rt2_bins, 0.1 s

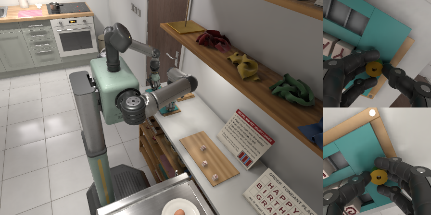R 475 117 72, 0 1 -100, -36 -93 -1, 19, tips 0 -17 144, 23 5 143, 0 20 147, -23 5 142. L 470 398 72, 0 0 -100, -40 92 0, 19, tips 0 15 144, 23 -6 142, 0 -22 147, -23 -5 142. Base. Camera -156 -902 1104, 37 66 -66, 90 -43 6

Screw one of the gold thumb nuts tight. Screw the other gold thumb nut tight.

0 128 128 128 126 130 84 245 128 128 128 128 128 128 128 128 128 128 129 128 128 129 128 127 129 83 246 128 130 129 128 128 128 128 127 128 128 127 128 128 128 128
